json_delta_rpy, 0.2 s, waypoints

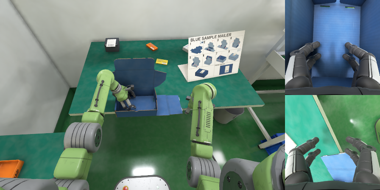R 520 -326 39, 32 -15 -93, -84 41 -36, 69, tips 19 -43 147, 18 43 146, -18 43 146, -18 -43 146. L 574 38 27, 1 -46 -89, -100 0 -1, 64, tips 18 40 147, 18 -41 147, -18 -41 147, -18 38 147. Base. Camera 105 -5 722, 60 -3 -80, -5 -100 0

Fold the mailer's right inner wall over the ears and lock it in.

{"right": {"position": {"x": -0.1, "y": 5.2, "z": -22.0}, "rotation": {"roll": -0.4, "pitch": 0.1, "yaw": 0.0}, "grip": 0.56, "thumb": {"thumb_x": 0.0, "thumb_y": -0.1, "thumb_z": 0.0}, "index": {"index_x": 0.0, "index_y": 0.5, "index_z": -0.1}, "middle": {"middle_x": 0.0, "middle_y": 0.5, "middle_z": 0.0}, "ring": {"ring_x": 0.0, "ring_y": -0.2, "ring_z": 0.0}}, "left": {"position": {"x": -7.4, "y": -0.6, "z": -17.5}, "rotation": {"roll": -0.2, "pitch": 0.3, "yaw": -0.2}, "index": {"index_x": 0.0, "index_y": 0.1, "index_z": 0.1}, "middle": {"middle_x": 0.0, "middle_y": -3.8, "middle_z": 0.6}, "ring": {"ring_x": 0.0, "ring_y": 27.0, "ring_z": -0.5}}, "base": {"forward": -0.1, "left": -0.1, "turn_left": 0.0}}
